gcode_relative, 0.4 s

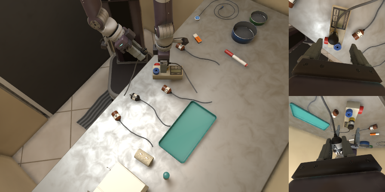R 392 155 224, 22 64 -73, -95 -4 -32, 31. L 369 251 119, 1 -1 -100, 100 -5 1, 81. Camera 932 230 975, -42 -7 -91, 0 100 -8

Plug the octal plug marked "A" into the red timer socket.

T1 G91 G1 X0.0 Y0.0 Z0.0 A0.0 B0.0 C0.0 S0.0
T2 G91 G1 X-1.5 Y2.6 Z-45.2 A1.0 B0.3 C-0.3 S81.2
